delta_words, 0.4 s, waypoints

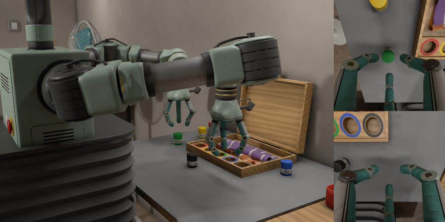R 166 345 1017, 2 100 1, 0 1 -100, 50, tips 0 -33 147, 29 17 146, -29 16 147. L 43 359 1397, 2 100 1, 86 -1 -50, 50, tips 0 33 146, 29 -17 147, -28 -16 146. Base. Camera 451, 0 22 98, 100 1 0

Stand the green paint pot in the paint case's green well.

R left 7 down 3 near 5 tipnear 1 tipleft 1 open 1t500500500i500500500m499500500 L left 6 down 3 tipleft 1 open 1t500500499i500500500m500500500 B500500500
